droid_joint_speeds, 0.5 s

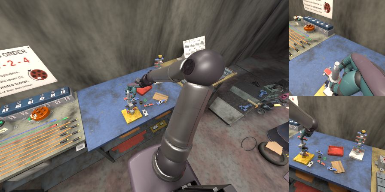R joints 39 28 33 106 44 44 -61, 507 69 1087, -25 43 -87, 87 49 0, 13, tips 15 27 124, 16 65 125, 7 44 67, -10 40 60, -21 40 54. Torso joints 755. Base. Head -19 48. Camera 16 127 1638, 63 -22 -75, -33 -94 0

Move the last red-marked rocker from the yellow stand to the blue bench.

[0.04, -0.30, -0.02, -0.22, -0.06, 0.41, 0.32, 1.00, 0.000, 0.000, 0.000, 0.000, 0.000, 0.000, 0.000, 0.000, -0.008, 0.000, 0.003, -0.005, -0.001, 0.003, -0.005, 0.000, 0.000, 0.000, 0.000, 0.00, 0.00]
